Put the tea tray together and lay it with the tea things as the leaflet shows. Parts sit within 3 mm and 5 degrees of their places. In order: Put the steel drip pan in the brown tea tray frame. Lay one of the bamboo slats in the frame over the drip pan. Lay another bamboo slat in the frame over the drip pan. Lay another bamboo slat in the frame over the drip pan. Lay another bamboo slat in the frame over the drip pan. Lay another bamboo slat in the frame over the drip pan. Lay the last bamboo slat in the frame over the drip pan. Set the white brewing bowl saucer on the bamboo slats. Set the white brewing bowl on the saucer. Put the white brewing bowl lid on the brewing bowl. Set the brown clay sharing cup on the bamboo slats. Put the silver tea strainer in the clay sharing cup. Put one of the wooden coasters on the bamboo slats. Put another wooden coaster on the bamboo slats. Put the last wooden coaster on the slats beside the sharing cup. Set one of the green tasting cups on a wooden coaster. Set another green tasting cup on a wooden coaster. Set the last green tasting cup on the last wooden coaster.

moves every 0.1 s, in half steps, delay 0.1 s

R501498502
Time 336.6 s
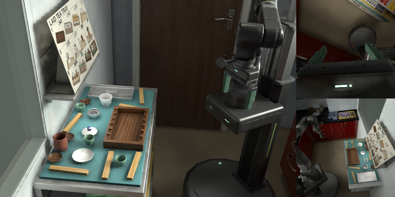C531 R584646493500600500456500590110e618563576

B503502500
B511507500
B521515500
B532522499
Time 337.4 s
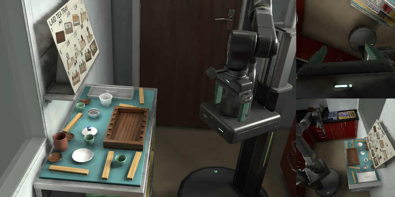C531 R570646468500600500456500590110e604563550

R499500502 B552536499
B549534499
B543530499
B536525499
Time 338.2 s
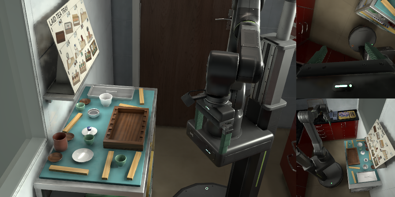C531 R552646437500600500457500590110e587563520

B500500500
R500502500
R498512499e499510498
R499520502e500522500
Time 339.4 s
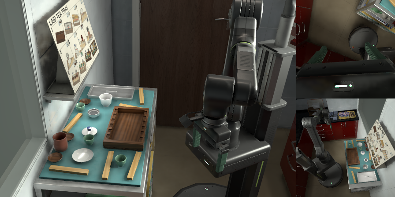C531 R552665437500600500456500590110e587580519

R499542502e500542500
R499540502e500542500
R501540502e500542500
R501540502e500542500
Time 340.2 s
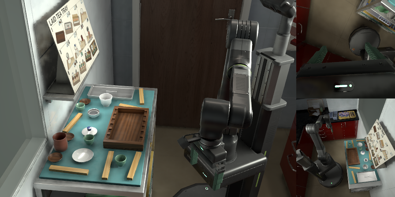C531 R552685437500600500457500590110e587599519

R501540502e500542500
R499542502e500542500
R499540502e500542500
R501540502e500542500
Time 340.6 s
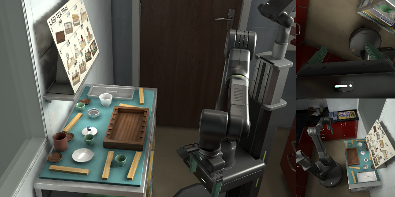C531 R552693437500600500456500590110e587608519

R501540502e500542500
R501542502e500542500
R499540502e500542500
R501536502e501542502
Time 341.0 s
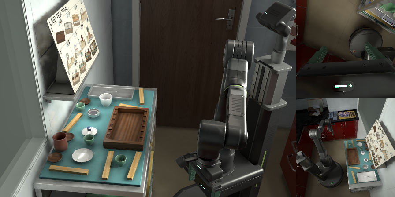C531 R552702437500600500456500590110e587617519

R501526502e501540504
R501516502e501528502
hold
hold
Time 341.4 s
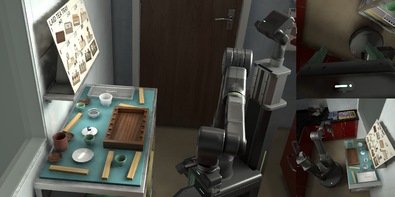C531 R552706437500600500456500590110e587623520

hold
hold
hold
R494500514500500500460
R485500529500502500460
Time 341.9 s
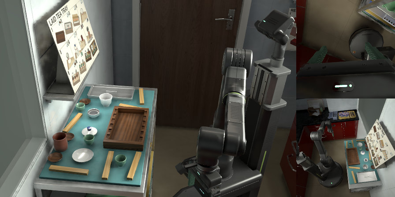C531 R552706438500600500456500590110e587623520

R474500555501504502460
R466500578501506502500
R459500592499508502460
R455500600499508504460
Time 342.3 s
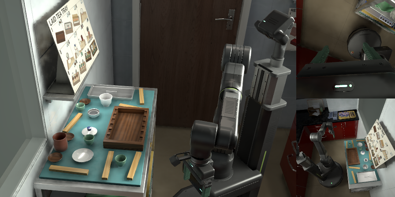C531 R546706451499600500460500592076e588621531

R454500602501508504460
R452500603501508504500
R452500603501508504500
R452500603501508504500
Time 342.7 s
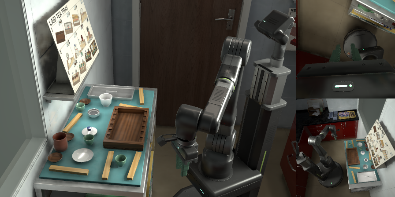C531 R536706472497600500465499594029e593620544

R454502602501508504500
R453502600501508504500
R451500601501508504500
R452500603503508503500
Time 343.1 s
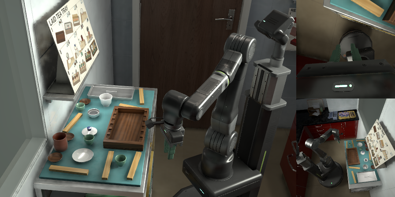C531 R526707494495600500471499596029e599621550

R452500603504508505500
R451500601502508506500
R451500601501508504500
R452500603501508504500
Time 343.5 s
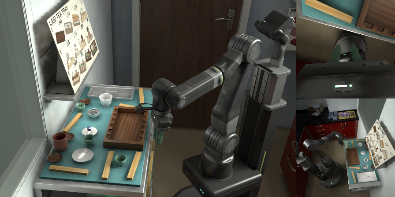C531 R516707516492600500477498597029e602621548

R451500601501508504500
R451500601501508504500
R451502601501508504500
R452502603501508504500
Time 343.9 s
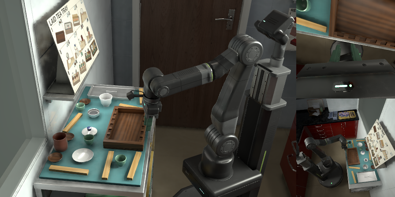C531 R506707538490599500483498598029e599620544

R452500603503508503500
R449500601503508503500
R449500601501508504500
R452500603501508504500
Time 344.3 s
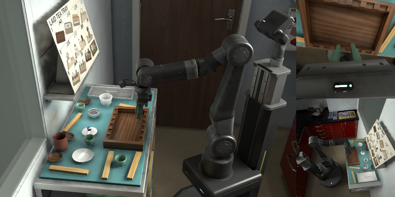C531 R496707560488599501489498599029e587620542

R452500603501508504500
R451502601501508504500
R449502601501508504500
R451500601501508504500
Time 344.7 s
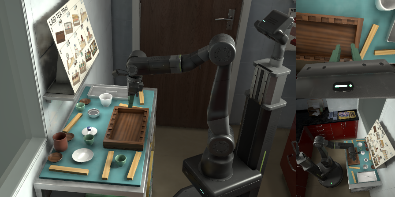C531 R486707582486599501494498600029e573622547

R452500603501508504500
R452500603501508504500
R451500601499508504500
R453502600499508504500
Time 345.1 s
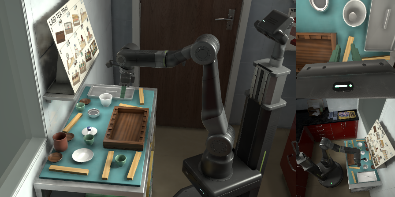C531 R475707604483599501500499600029e559626556

R453504600501508504500
R455508598501508504500
R459516590501508504500
R466524578499508504500
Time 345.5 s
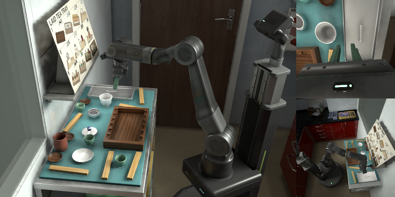C531 R465709626481598501506500600029e545634569

R478526548
R491524519501502502500
R499514504
hold
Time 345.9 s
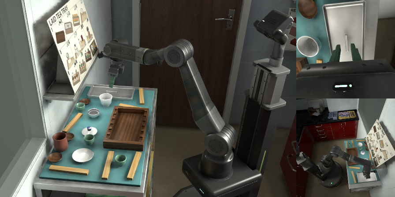C531 R461715635480598501509500600029e541638573

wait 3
R501498498
R503496497
hold
hold
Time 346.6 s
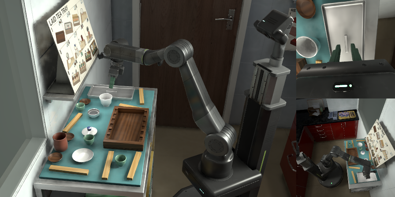C531 R461715635480598502509500600029e541638573

hold
R498510501
R495522504
R497532503
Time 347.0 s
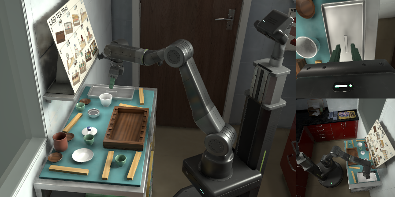C531 R460717635480598502509500600029e540639574

R500536500
R502532499
R501526498
R502516499
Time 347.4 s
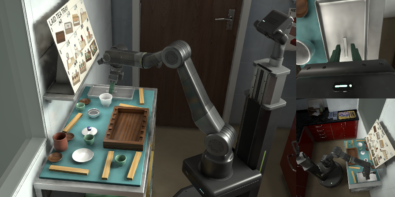C531 R460724636479598502509500600029e539640575

R502508499
R502502499
hold
R501500498498500501471
